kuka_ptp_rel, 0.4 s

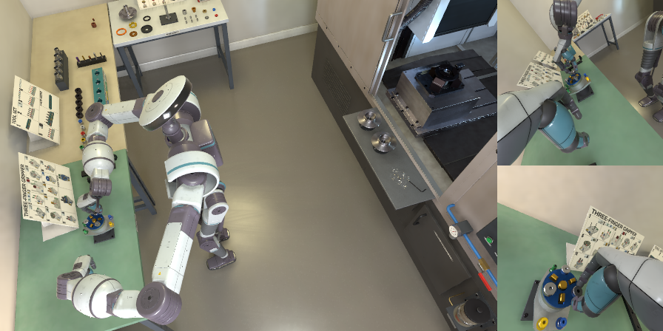R joints 73 32 -88 124 33 -104 106, 534 -6 157, 0 1 -100, 94 -35 -1, 11, tips 21 34 153, 24 76 156, 9 54 93. L joints 110 70 -122 106 126 -51 -70, 542 327 194, 1 0 -100, -6 100 0, 19, tips 22 -31 153, 23 -85 155, 9 -55 93. Torso joints 570. Base. Camera -76 993 1805, -11 -52 -84, -96 28 -5

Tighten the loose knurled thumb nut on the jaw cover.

R: GRIP(0.0)
R: SET_thumb({thumb_x 0.7, thumb_y 11.3, thumb_z -1.6})
R: SET_index({index_x 0.4, index_y -2.8, index_z -2.6})
R: SET_middle({middle_x 0.0, middle_y -1.0, middle_z -4.2})
